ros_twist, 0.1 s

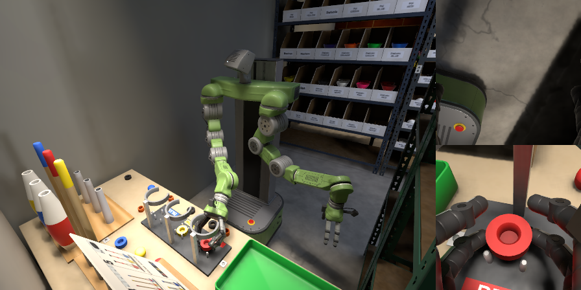R 662 238 666, 85 23 -47, 25 -97 0, 35, tips 18 -26 146, 18 25 147, -18 27 147, -18 -27 147. L 187 561 513, 0 0 -100, 94 33 0, 126, tips 18 74 147, 18 -74 147, -18 -74 147, -18 74 147. Base. Camera 1044 641 1341, -68 -57 -45, -63 78 -5

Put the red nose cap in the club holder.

right_twist: {linear: {x: -0.001, y: 0.004, z: -0.053}, angular: {x: 0.00, y: 0.00, z: 0.00}}
right_gripper: {position: 0.035}
right_thumb: {thumb_x: 0.000, thumb_y: 0.000, thumb_z: 0.000}
right_index: {index_x: 0.000, index_y: 0.000, index_z: 0.000}
right_middle: {middle_x: 0.000, middle_y: -0.010, middle_z: -0.005}
right_ring: {ring_x: 0.000, ring_y: 0.011, ring_z: -0.005}
left_twist: {linear: {x: 0.000, y: 0.000, z: 0.000}, angular: {x: 0.00, y: 0.00, z: 0.00}}
left_gripper: {position: 0.126}
left_thumb: {thumb_x: 0.000, thumb_y: 0.000, thumb_z: 0.000}
left_index: {index_x: 0.000, index_y: 0.000, index_z: 0.000}
left_middle: {middle_x: 0.000, middle_y: 0.000, middle_z: 0.000}
left_ring: {ring_x: 0.000, ring_y: 0.000, ring_z: 0.000}
cmd_vel: {linear: {x: 0.000, y: 0.000}, angular: {z: 0.00}}
